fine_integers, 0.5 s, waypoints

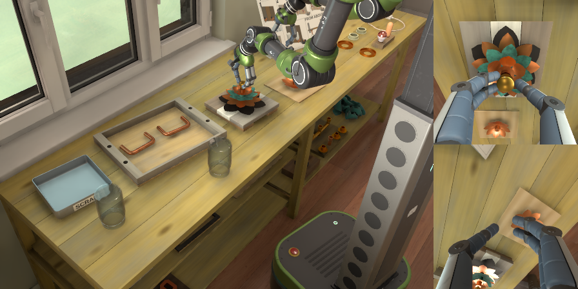R 677 -207 171, 0 0 -100, -72 -69 0, 23, tips 0 -20 145, 12 19 147, -12 19 147. L 570 112 134, -1 0 -100, 100 3 -1, 25, tips 0 24 146, 12 -18 147, -12 -18 147. Base. Camera -538 1101 1059, 60 -47 -64, -61 -79 1
67663,-20687,17088,-28864,12344,10,2263,0,-2024,14534,1151,1949,14659,-1152,1949,14659,56991,11153,13375,-21842,-22541,68,2483,0,2361,14586,1152,-1821,14691,-1151,-1843,14707,0,0,0

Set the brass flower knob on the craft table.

67646,-20727,17086,-28860,12342,8,2247,0,-2015,14557,1151,1903,14708,-1152,1903,14708,57116,11243,13415,-22034,-22370,19,708,0,1566,14320,1152,-1403,14527,-1152,-1225,14483,-13,4,3
